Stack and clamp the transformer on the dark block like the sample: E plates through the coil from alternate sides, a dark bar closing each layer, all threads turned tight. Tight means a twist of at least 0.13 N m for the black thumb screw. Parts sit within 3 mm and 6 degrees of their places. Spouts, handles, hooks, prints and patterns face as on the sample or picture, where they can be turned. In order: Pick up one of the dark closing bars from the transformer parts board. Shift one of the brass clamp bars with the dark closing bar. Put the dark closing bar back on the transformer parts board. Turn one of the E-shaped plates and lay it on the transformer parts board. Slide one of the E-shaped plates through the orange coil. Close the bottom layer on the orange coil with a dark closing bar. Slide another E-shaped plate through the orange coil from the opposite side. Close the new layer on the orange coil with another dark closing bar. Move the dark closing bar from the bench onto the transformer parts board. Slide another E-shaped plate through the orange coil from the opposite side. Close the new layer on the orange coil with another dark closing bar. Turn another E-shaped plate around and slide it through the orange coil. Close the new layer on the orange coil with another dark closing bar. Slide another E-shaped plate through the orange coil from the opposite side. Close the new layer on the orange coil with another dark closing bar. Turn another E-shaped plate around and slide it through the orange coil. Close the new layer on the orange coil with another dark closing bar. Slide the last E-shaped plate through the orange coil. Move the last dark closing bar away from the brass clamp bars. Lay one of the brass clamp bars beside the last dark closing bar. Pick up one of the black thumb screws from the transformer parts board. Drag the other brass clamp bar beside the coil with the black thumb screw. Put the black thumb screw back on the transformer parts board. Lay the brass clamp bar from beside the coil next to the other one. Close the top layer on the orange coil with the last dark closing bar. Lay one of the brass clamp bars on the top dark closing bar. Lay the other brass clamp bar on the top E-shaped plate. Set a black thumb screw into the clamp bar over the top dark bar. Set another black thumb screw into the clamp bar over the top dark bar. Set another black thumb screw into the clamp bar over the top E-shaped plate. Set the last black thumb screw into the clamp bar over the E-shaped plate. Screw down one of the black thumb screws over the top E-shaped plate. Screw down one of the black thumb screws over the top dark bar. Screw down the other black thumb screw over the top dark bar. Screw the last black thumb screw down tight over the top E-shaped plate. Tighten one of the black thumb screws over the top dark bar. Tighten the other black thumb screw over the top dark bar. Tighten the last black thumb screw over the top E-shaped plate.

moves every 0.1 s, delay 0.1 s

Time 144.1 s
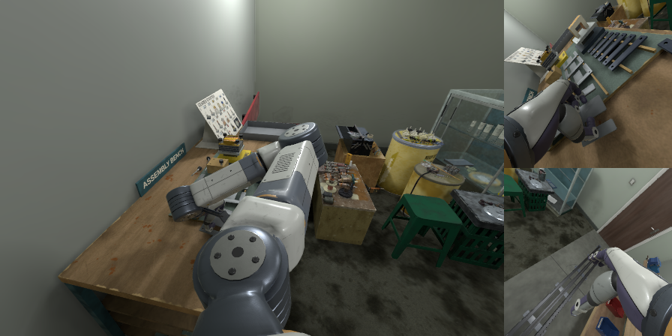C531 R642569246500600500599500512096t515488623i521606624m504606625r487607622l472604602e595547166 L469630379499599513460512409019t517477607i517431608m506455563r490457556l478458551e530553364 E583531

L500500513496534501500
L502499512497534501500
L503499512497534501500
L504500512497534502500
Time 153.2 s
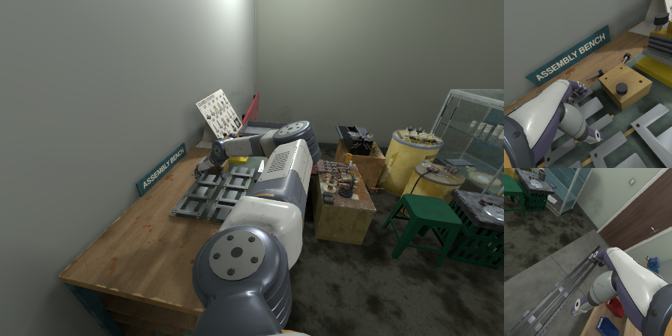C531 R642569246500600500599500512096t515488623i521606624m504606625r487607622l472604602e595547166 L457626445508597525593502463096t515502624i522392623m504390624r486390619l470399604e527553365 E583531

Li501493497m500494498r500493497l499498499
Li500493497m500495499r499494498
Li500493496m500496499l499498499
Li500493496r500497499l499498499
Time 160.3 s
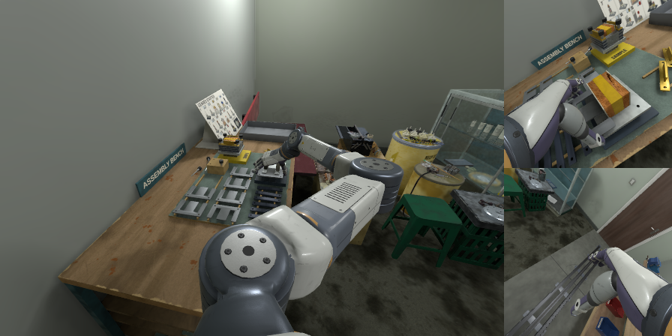C531 R642569246500600500599500512096t515488623i521606624m504606625r487607622l472604602e595547166 L521618442505597524594504465096t516510623i524372612m504391627r487394622l466387596e562563340 E583531

L503499517
L503499518
L503499517
L502499513
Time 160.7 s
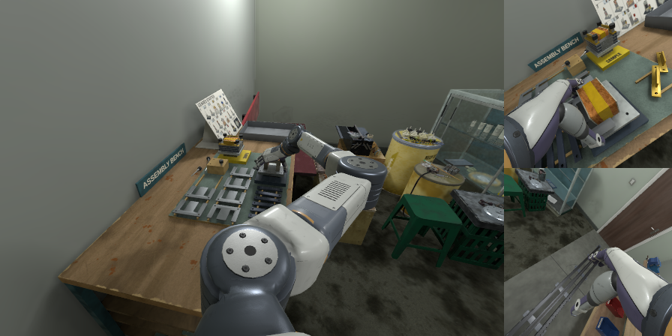C531 R642569246500600500599500512096t515488623i521606624m504606625r487607622l472604602e595547166 L523618449505597524594504465096t516510623i524372612m504391627r487394622l466387596e557565345 E583531

L502499509
L501499505
L501500502
hold
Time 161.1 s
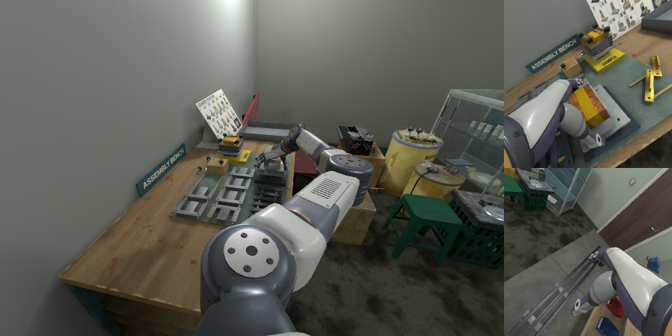C531 R642569246500600500599500512096t515488623i521606624m504606625r487607622l472604602e595547166 L524618453505597524594504465096t515510623i524372612m504391627r487394622l466387596e553566349 E583531

hold
hold
L500499499500501500500
hold
L501499499
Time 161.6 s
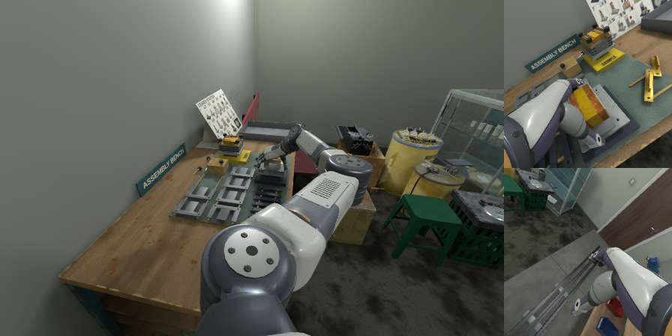C531 R642569246500600500599500512096t515488623i521606624m504606625r487607622l472604602e595547166 L524618453505597524593504464096t515510623i524372612m504391627r487394622l466387596e553566349 E583531

hold
hold
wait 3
L501499499
hold
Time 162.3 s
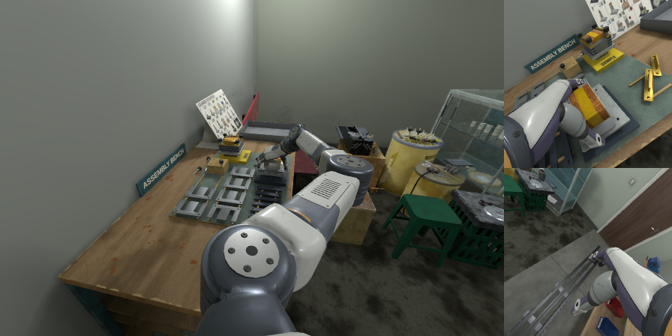C531 R642569246500600500599500512096t515488623i521606624m504606625r487607622l472604602e595547166 L524618453505597524593504464096t515510623i524372612m504391627r487394622l466386596e553566349 E583531

hold
L501499500
L501499501
L501499501
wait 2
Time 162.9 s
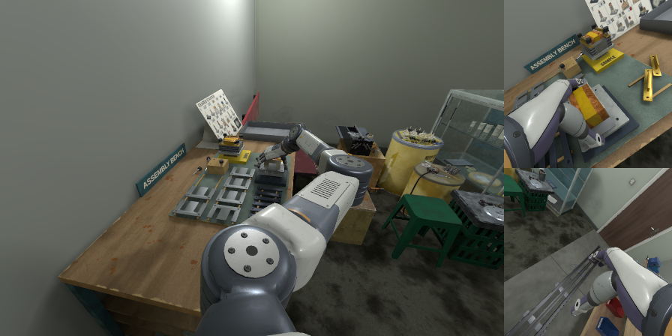C531 R642569246500600500599500512096t515488623i521606624m504606625r487607622l472604602e595547166 L524618453505597524593504464096t515509623i524372612m504390627r487394622l466386596e553566349 E583531

Lt499500500m500493498r499493498l500498498
Lt499500500l499498498
Lt501500500m500493498r498493497
Lt501500500m500494498r499493497
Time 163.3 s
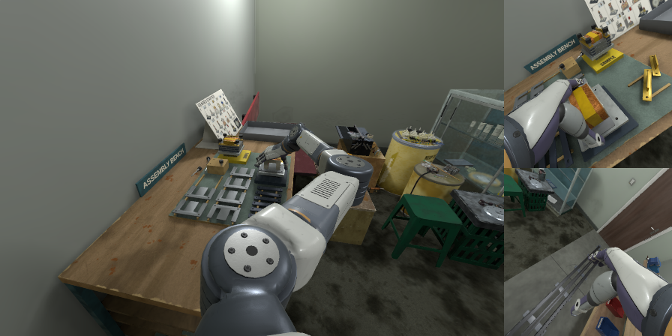C531 R642569246500600500599500512096t515488623i521606624m504606625r487607622l472604602e595547166 L525618453505597525593504464096t515509623i524372612m504384625r486388620l466387596e553566349 E583531

hold
L500501500
Lr501499499
hold
hold
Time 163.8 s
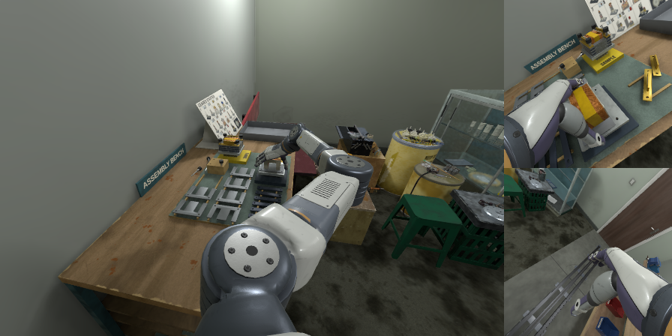C531 R642569246500600500599500512096t515488623i521606624m504606625r487607622l472604602e595547166 L525618453505597524593504464096t516509623i524372612m503380624r486382617l465386596e553566349 E583531

L501496500
L502492499e503492497
L501489494501500500500
L499489487501499500500
L497493479501498500500
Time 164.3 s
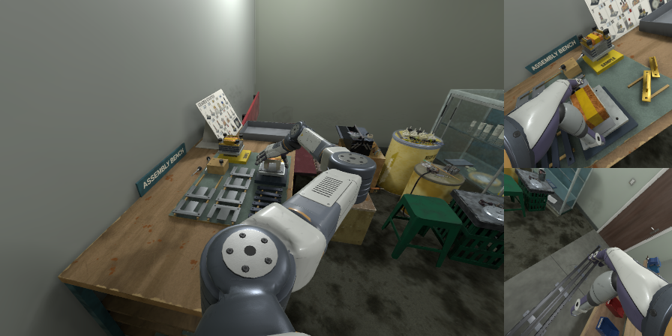C531 R642569246500600500599500512096t515488623i521606624m504606625r487607622l472604602e595547166 L525615452505597525593504464096t516509623i524372612m503380624r486382617l465386596e555564348 E583531

L496498473501497500500
L495502467501496500500e523496475
L494505464501495500500e522496474
L495514469501496500500
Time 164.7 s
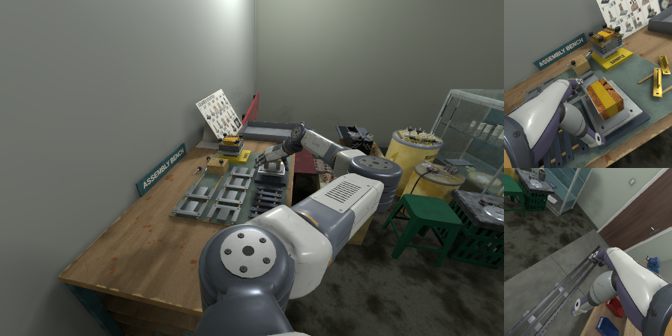C531 R642569246500600500599500512096t515488623i521606624m504606625r487607622l472604602e595547166 L523614442504596527595505468096t516509623i524372612m503380624r486382617l465386595e563562339 E583531

L496523476501496500500
L497526483501497500500
L498522488501497500500
L499516493
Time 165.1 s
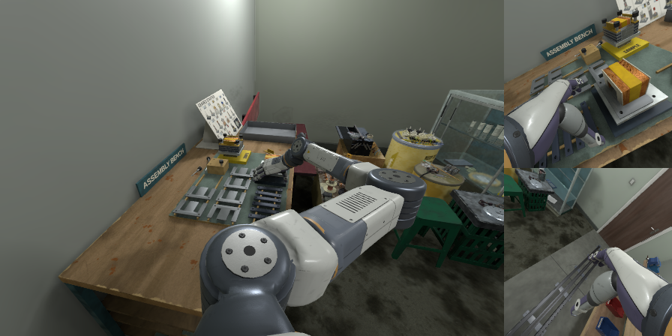C531 R642569246500600500599500512096t515488623i521606624m504606625r487607622l472604602e595547166 L521622431503596529596505473096t516509623i524372612m503380624r486382617l465386595e569566331 E583531

L499511496
L500506499l499498498
L500503500
hold
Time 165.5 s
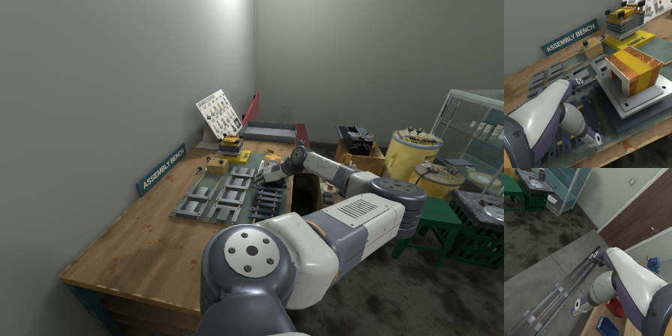C531 R642569246500600500599500512096t515488623i521606624m504606625r487607622l472604602e595547166 L521627429503596530597505475096t516509623i524372612m503380624r486382617l465386595e569569330 E583531

L500501500
hold
hold
L500503499500502499500l499498498
L500506498500503499500
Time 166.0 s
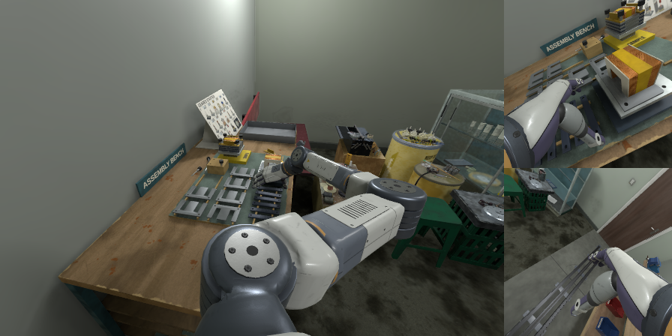C531 R642569246500600500599500512096t515488623i521606624m504606625r487607622l472604602e595547166 L521627429503596529597505475096t516509623i524372612m503380624r486382617l465385595e569569330 E583531

L500508498
L500508499500501500500e500501500
L498506500l500498498e499500502
L497504501e499498502
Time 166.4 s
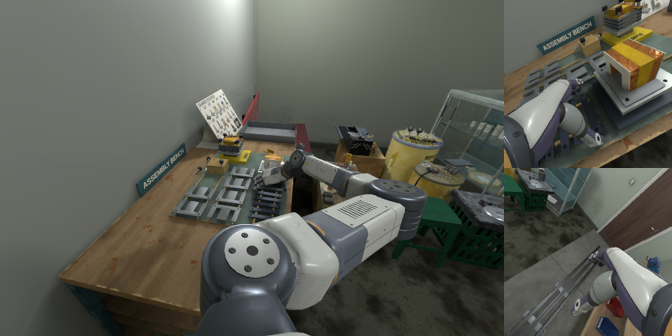C531 R642569246500600500599500512096t515488623i521606624m504606625r487607622l472604602e595547166 L521630428504596529596504472096t516509623i524372612m503380624r486382617l464385595e569569329 E583531

Le499499502
hold
hold
Lm500505501
Lm500509503
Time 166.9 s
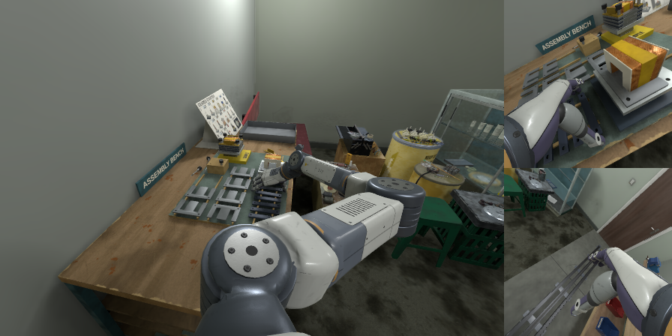C531 R642569246500600500599500512096t515488623i521606624m504606625r487607622l472604602e595547166 L520631428504596529596504472096t516509623i524372612m503380624r486382617l465385595e569569330 E583531

Lm500509503
Lm500509502l499498498
Lm500509502
Lm500509502
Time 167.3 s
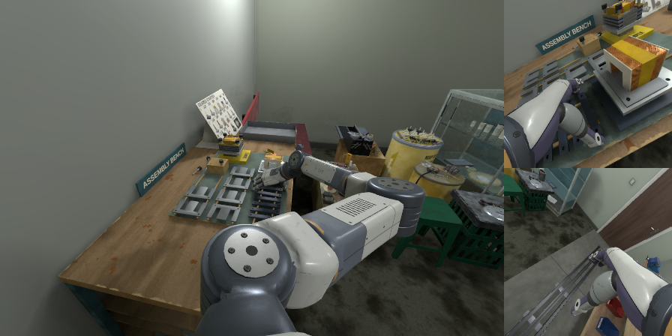C531 R642569246500600500599500512096t515488623i521606624m504606625r487607622l472604602e595547166 L520631428504596529596504472096t516509623i524372612m504389626r486382617l465385594e569569330 E583531

Lm500509501l499498498
Lm501510501
L500500500
Lm501509501l499498498
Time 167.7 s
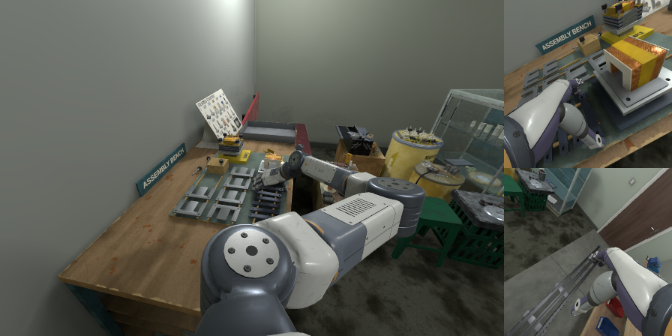C531 R642569246500600500599500512096t515488623i521606624m504606625r487607622l472604602e595547166 L520631428504596529596504472096t516513622i524372612m503394627r486382617l464385594e569569330 E583531

Lm501509501
hold
L500499500
L500492500
L500483500
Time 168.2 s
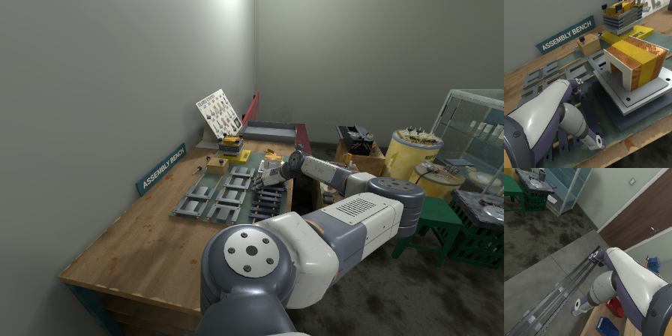C531 R642569246500600500599500512096t515488623i521606624m504606625r487607622l472604602e595547166 L520631428504596529596504472096t516514621i524372612m504396627r486382617l464384593e569569330 E583531

L500474500
L500466499
L500456500e503475498
Re500500500 L500450500e502470499
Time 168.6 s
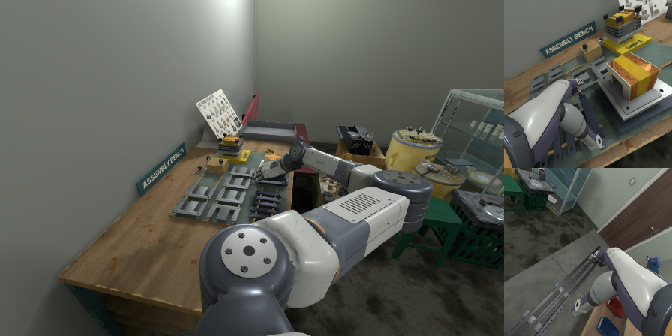C531 R642569246500600500599500512096t515488623i521606624m504606625r487607622l472604602e595547166 L520621428504596529596504472096t516514621i524372612m505396627r486382617l464384593e570564329 E583531

L500446503500501500500e500470500
L500447507e496473505
L502454520e489479515
L505467533e482490525
